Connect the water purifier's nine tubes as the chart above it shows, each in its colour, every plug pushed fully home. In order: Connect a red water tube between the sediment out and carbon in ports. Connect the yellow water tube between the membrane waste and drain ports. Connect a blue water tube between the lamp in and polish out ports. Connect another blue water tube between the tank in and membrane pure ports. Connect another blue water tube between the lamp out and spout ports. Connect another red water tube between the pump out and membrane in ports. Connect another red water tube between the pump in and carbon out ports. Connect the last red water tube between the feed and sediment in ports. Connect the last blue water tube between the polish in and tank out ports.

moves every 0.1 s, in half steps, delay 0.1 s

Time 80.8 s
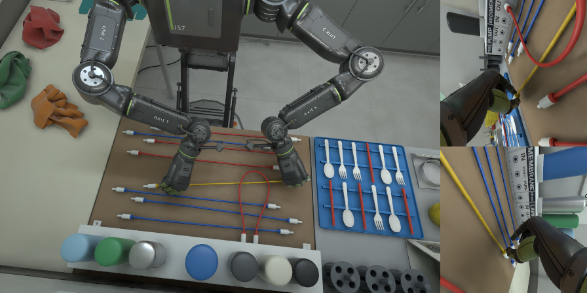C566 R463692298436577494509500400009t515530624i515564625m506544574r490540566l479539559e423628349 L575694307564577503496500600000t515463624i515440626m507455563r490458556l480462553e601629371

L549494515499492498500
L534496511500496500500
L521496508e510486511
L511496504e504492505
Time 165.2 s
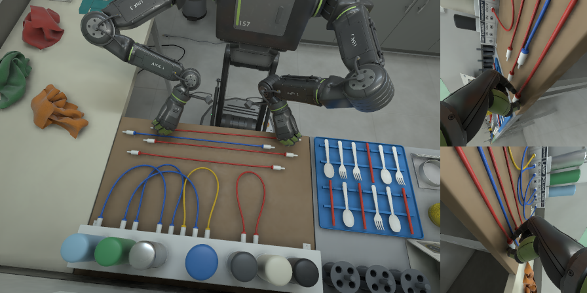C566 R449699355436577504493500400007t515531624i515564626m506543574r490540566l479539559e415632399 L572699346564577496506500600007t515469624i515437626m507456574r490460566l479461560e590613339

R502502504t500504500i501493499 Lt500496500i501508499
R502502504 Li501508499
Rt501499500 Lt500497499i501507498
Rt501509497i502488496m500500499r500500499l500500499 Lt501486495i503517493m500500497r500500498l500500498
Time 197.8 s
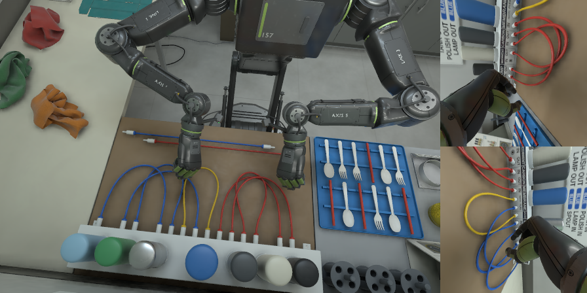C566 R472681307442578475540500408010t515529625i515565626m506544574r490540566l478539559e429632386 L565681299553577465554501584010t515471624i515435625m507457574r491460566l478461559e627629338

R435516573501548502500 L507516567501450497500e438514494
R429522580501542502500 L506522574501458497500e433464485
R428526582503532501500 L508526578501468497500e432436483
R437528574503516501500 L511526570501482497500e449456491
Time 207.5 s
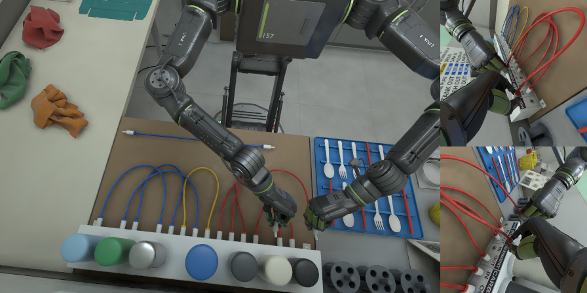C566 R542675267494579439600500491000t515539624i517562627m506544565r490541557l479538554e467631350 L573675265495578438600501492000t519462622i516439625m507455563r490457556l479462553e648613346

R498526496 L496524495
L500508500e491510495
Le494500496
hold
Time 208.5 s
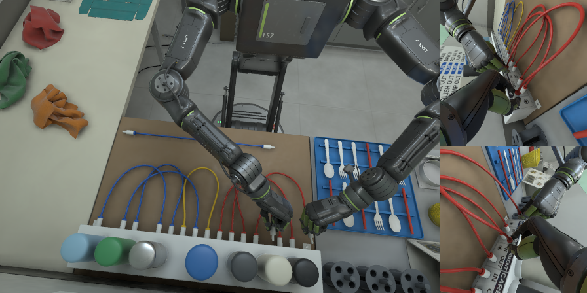C566 R542680266494578438600500491000t515539623i517562627m506544565r490541557l479538554e470635351 L573680263495578438600501492000t519462622i516439625m507455563r490457556l479462553e645618344

hold
Re503494496
Re499476494
Re498460492
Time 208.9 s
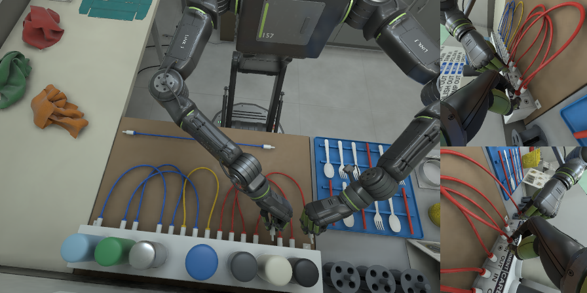C566 R542680266494578438600500491000t515539623i517562627m506544565r490541557l479538554e469634350 L573680263495578438600501492000t519462622i516439625m507455563r490457556l479462553e645618344

Re502454490
R497498504e503452492
Re510456489
R500498504500498500500e510456493
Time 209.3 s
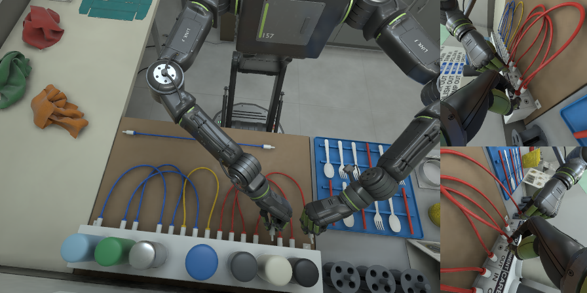C566 R542680266494578438600500491000t515539623i517562627m506544565r490541557l479538554e469624348 L573680263495578438600501492000t519462622i516439625m507455563r490457556l479462553e645618344

R500498504e515462491
Re514460493
hold
hold
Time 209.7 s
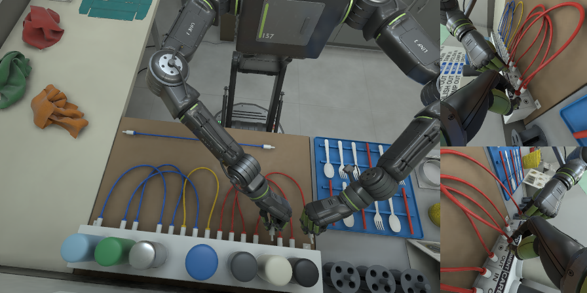C566 R542680266495578438600500492000t515539623i517562627m506544565r490541557l479538554e471615347 L573680263495578438600500492000t519462622i516439625m507455563r490457556l479462553e645618344

R498500505
hold
hold
hold
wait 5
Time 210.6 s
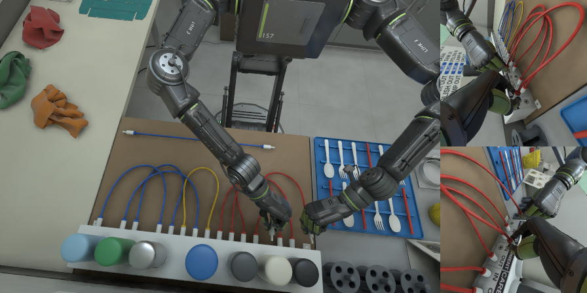C566 R542680266495578438600500492000t515539623i517562627m506544565r490541557l479538554e472614347 L573680263495578438600501492000t519462622i516439625m507455563r490457556l479462553e645618344

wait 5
R500522504500506500500 L500522500500510500500
R501548506498510501500 L501546497502518499500
R504554505497510499500 L503554496502518499500
R504544503497508499500 L502542495500516500500
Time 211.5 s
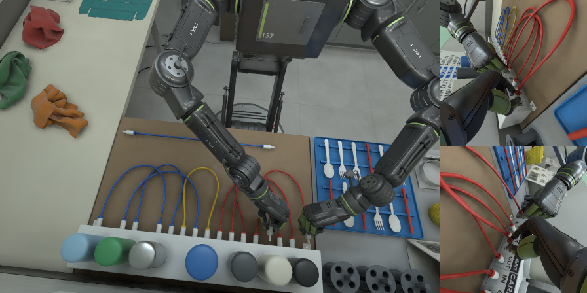C566 R542687266492578438599500487000t515539623i517562627m506544565r490541557l479538554e474614346 L573687263490579439599500484000t519462622i516439625m507455563r490457556l479462553e644625344

R500528500e508536498 L499528494
R497512495e505524502 L497512493
R497500493e508516498 L498500490
R497498495 L498498490
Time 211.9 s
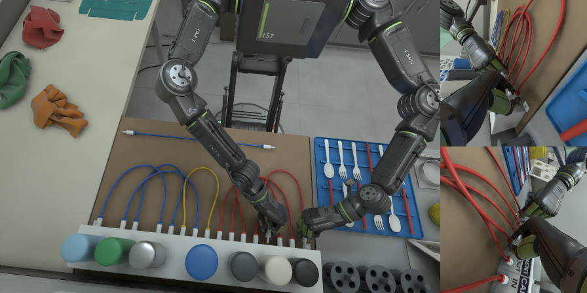C566 R542693264490577437599500485000t515539623i517562627m506544565r490541557l479538554e476620346 L573693261486579440598500479000t519462622i516439625m507455563r490457556l479462553e640632344

R498498496 L499498494
R500498496 L497496495
R501498497 L497496495
R499496498 L500496496
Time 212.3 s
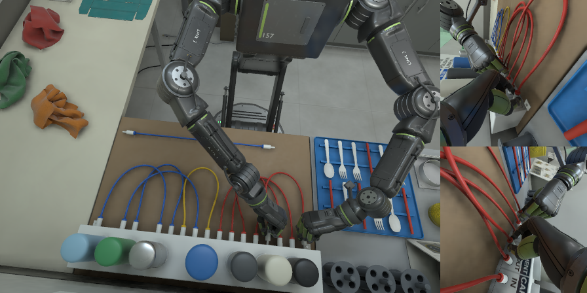C566 R542693262490577437599500485000t515539623i517562627m506544565r490541557l479538554e477622346 L573693259486579440598500478000t519462622i516439625m507455563r490457556l479462553e638633343

R498496501 L501498497
hold
hold
hold
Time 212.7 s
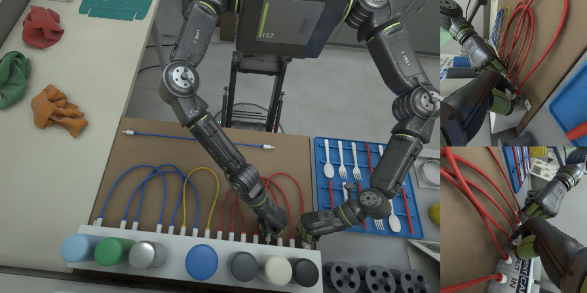C566 R542693262490577437599500485000t515539623i517562627m506544565r490541557l479538554e477622346 L573693258486579440598501478000t519462622i515439625m507455563r490457556l479462553e637633343

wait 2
R491500495499494503500 L507498492497508499500
R486500489498488501500e497530504 L510498484497516499500
R487498486500486500500e500540504 L509498481499516498500
R489496481500486500500e505544506 L505498478500512500500
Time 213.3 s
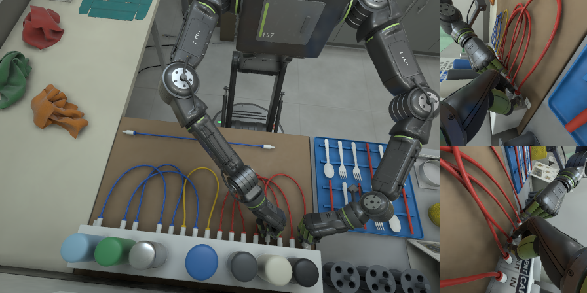C566 R541693261493577437599501490000t515540623i517563627m506544565r490541557l479538554e477625346 L573693257483578440596500472000t519461622i515438625m507455563r490457556l479462553e634635342

R489498481500486500500 L506496475500510500500
R490494478497488499500 L505496478499510498500
R489496476497494499500 L502496477497506499500
R491498476 L502496475
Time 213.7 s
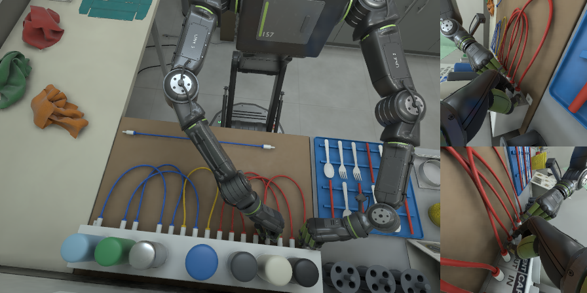C566 R540692259500578437600500501000t519542623i517565627m506544565r490541557l479538554e478633347 L574693255477579443593500462000t524456620i515435625m507455563r490457556l479462553e624636339

hold
R494498487
hold
hold
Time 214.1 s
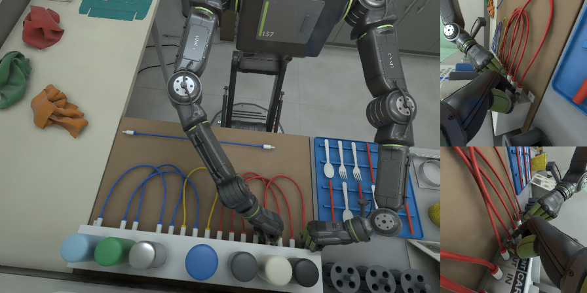C566 R540692258502578437600500502000t520543622i517566628m506544565r490541557l479538554e480634347 L574692253475579443592501461000t523453619i515436625m507455563r490457556l479462553e618635338

L503502488499502498500
L504502489499504498500
L502502490497502499500
hold
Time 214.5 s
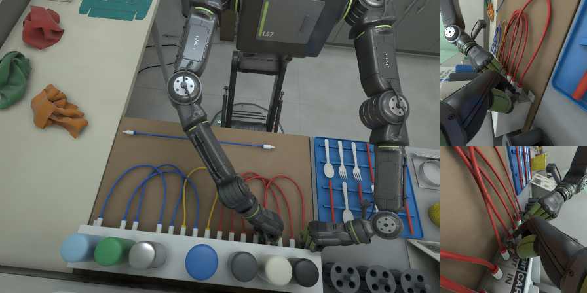C566 R540692258502578437600500502000t520543622i517566628m506544565r490541557l479538554e480634347 L574692253474579445591501458000t523453618i515436625m507455563r490457556l479462553e613635337

L503502492
hold
hold
Lt498492496i503517495l500500501
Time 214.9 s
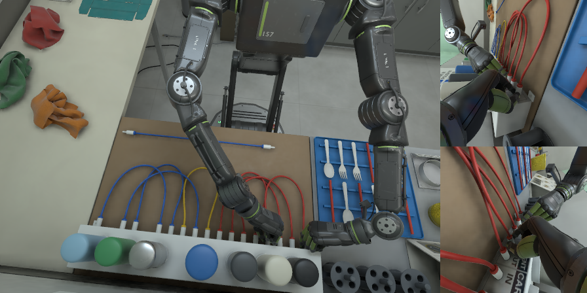C566 R540692258502578437600500502000t520543622i517566628m506544565r490541557l479538554e480634347 L574692253473579444590501457000t523452618i515436625m507455563r490457556l479462553e612634337

L503502496t500497499i501506499
Lt501501500i500499500l501500500
Lt501502501i499498500l501500500
L502502499499494498500
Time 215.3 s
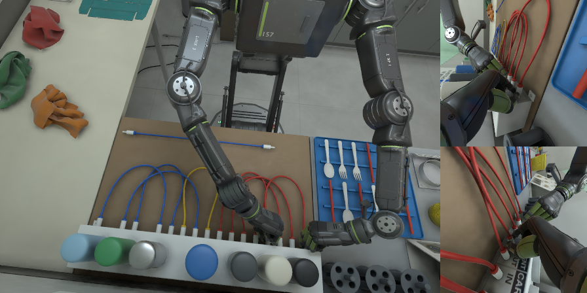C566 R540692258502578437600500502000t521543622i517566628m506544565r490541557l479538554e480634347 L574691253473578444591501458000t522452618i515435626m507455563r490457556l479462554e615635338

L499500507499488498500
L496500520498480501500e590498517
L492502530498474501500
L491502537498472501500t501500499i500502500
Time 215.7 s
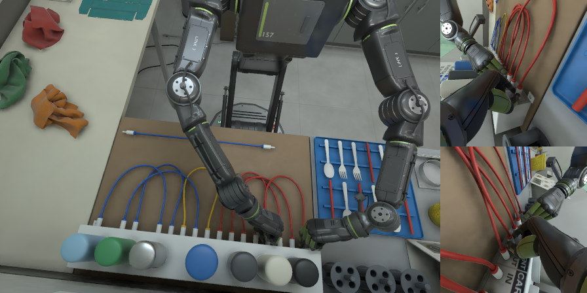C566 R540693257502578437600500502000t521544622i517566628m506544565r490541557l479538554e480634347 L574692255481578440595499469000t522455620i515434626m507455563r490457556l479462554e627635340

L488502541496470502500
L488504536496472502500t502497498i501501500
L489506527498480501500t502495497i500500499
L493506514501488502500t501499499i500502500m500500501r500500501
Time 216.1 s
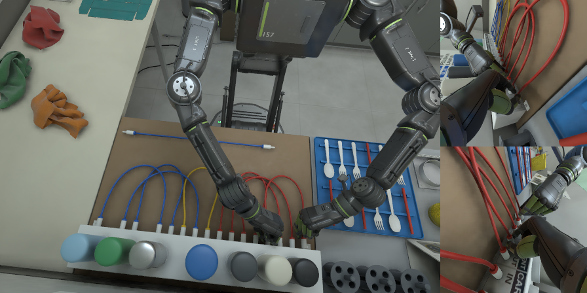C566 R540692257501578437600500502000t521544622i517566628m506544565r490541557l479538554e480634347 L573692262494576435599499489000t522457620i515435626m507455563r490457556l479462554e641630344

L495508509t498505502i500501500m500501505r500500503l500500503
L496508506t496509504m500501504r500501503
Lt496512504m499501507r500502506
Lt497512504r500502505l501500502
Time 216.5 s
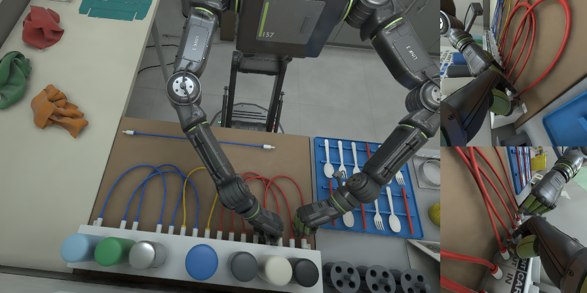C566 R540692257502578437600500502000t521544622i517566628m506544565r490541557l479538554e480634347 L572693263495576436600500493003t517464622i515436625m507456567r490458559l479462556e642628344

Lt497507502m500499504r500500504
Lt499501500m500499503r500500502
Lm500500502r500500502l500499501
L499498498m500500502
L498496496t500499500m500500502r500500502l500499501
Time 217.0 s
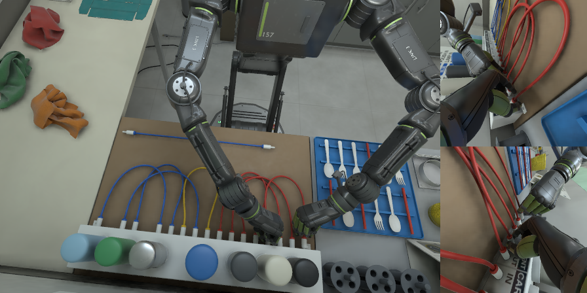C566 R540692257502578437600500502000t521544622i517566628m506544565r490541557l479538554e480634347 L572694263495576436600500493011t515471624i515436625m506456572r490459564l479462558e642628344

hold
L498498501
hold
hold
hold
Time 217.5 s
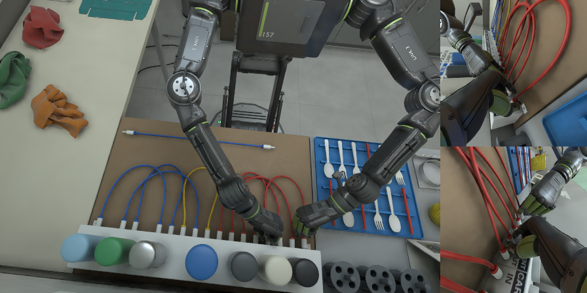C566 R540692257502578437600500502000t521544622i517566628m506544565r490541557l479538554e480634347 L572694263495577436600500493010t515471624i515436625m506456574r490459566l479461559e642628344

L499498503t500495500i500505500
L500498504
L500498504t500495500i500505500
Lt500496500i501505500
Lt500496500i501505500
